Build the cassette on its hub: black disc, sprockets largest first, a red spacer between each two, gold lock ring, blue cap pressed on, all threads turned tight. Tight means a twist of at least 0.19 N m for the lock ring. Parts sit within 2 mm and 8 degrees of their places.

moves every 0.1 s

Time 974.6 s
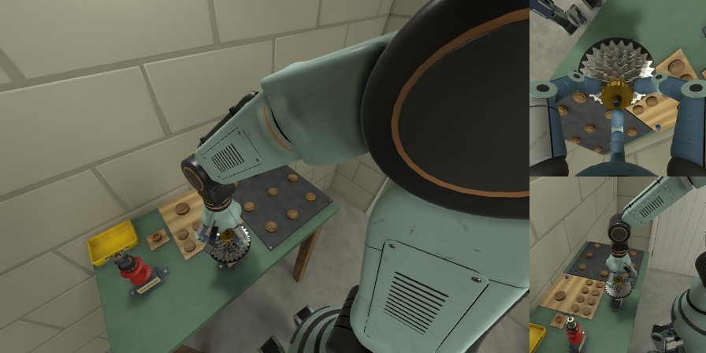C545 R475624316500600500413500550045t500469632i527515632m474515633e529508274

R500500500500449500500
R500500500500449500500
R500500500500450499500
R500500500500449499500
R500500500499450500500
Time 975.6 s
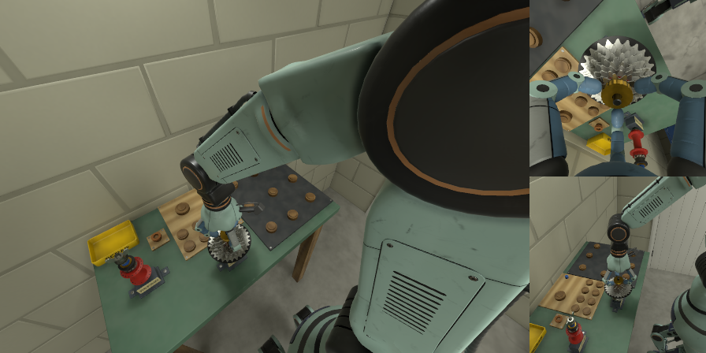C545 R475624316501600500454500411045t500469632i527515632m474515633e529508274

hold
Rt500503500i496498500m505498500
hold
Rt500505500i496498500
Rt500505500i496498500m504497500
Rt500499500i496498500m504497500
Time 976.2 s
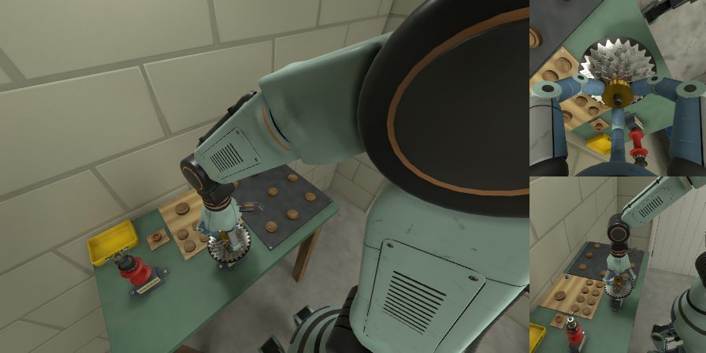C545 R475624316501600500454500411036t500473633i523513633m479512633e529508274

Rt500503499i495497498m505497497
Rt500511494i485491490m515491489
Rt500519489i477487481m524487480
R501500500500504500500t500520487i475486479m525486478
R501500500500521500500t500520488m525486479
R501499500500540500500
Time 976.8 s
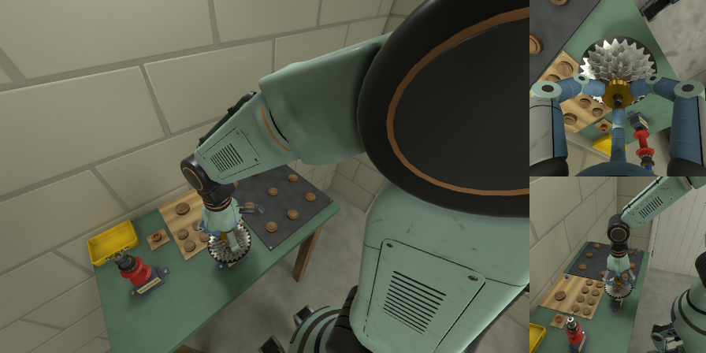C545 R475624317501600500442500419033t500475632i522512632m481513632e529508274

R501499499500549500500t500519488m524484480
R501499499500551500500
R501499499500551500500
R500499499500550500500
R500499499500551500500
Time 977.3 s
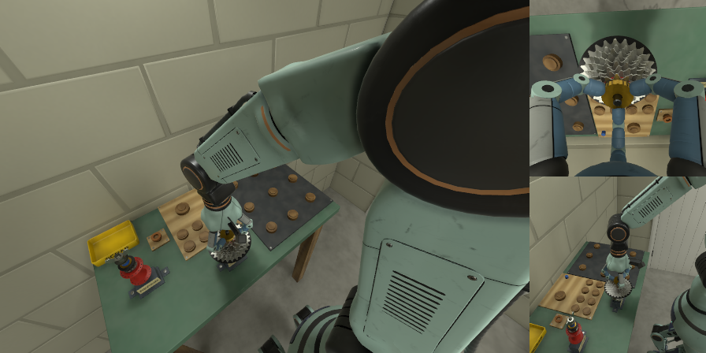C545 R475624317501600500400501498033t500475632i522512632m481512632e529508274

R500499498500552501500
R500499498500551501500
R500499498500552500500
R500499498500551500500
R499499498501551500500
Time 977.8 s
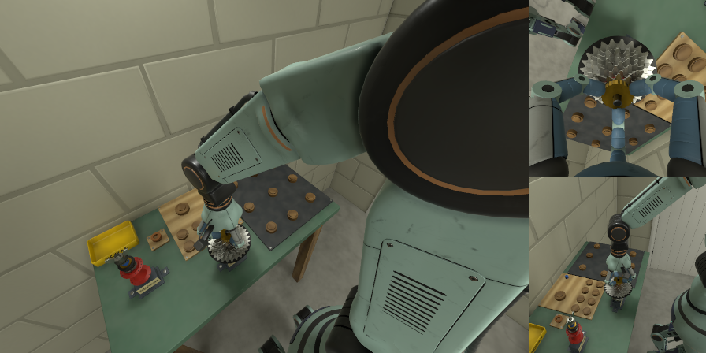C545 R476624317500600500442500581033t500475632i522512632m480513632e529508274

R499499498501551500500
R499499498500549501500
R499499499500541501500m523483479
R499499499500530500500
R498499499500517500500
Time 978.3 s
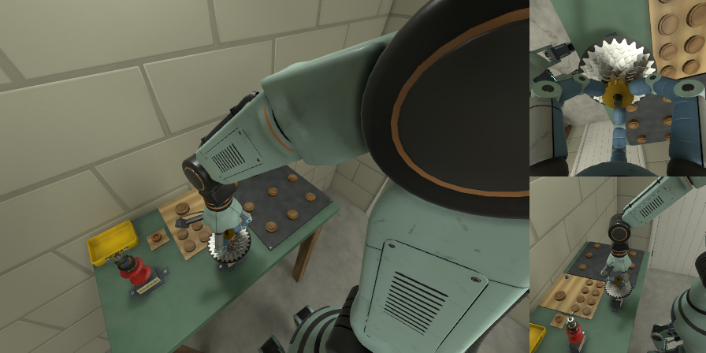C545 R476624317500600500516500599033t500475632i524510632m482515632e529508274

Ri472489479m521480479
hold
hold
R498500499500500500500t500510494i484494491m513489491
R498499499500499500500t500499500i499500500m501500500
